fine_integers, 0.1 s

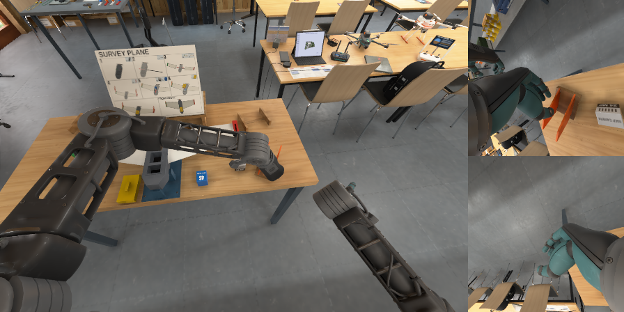R 633 -159 166, 91 -34 -21, -20 7 -98, 33, tips 15 23 124, 21 71 126, 4 71 126, -12 71 121. L 594 115 140, 65 29 -71, 18 84 51, 24, tips 15 -28 124, 23 -66 126, 6 -66 125, -10 -40 66. Base. Head 31 55. Camera 222 38 718, 49 30 -82, 52 -85 0
63328,-15935,16619,-11482,16527,-13321,3322,1503,2278,12435,2109,7119,12560,370,7080,12552,-1210,7121,12139,59420,11523,13984,4572,23909,5827,2357,1474,-2762,12431,2348,-6604,12566,616,-6635,12519,-1004,-4024,6558,0,0,0,5485,9602

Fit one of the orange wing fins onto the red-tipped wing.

63332,-15947,16666,-11477,16526,-13324,3363,1492,2289,12435,2112,7113,12562,368,7073,12555,-1208,7115,12142,60156,11385,13541,3853,24303,5270,2436,1465,-2687,12446,2346,-6607,12593,614,-6679,12552,-1007,-4024,6569,5,-3,4,5479,9600
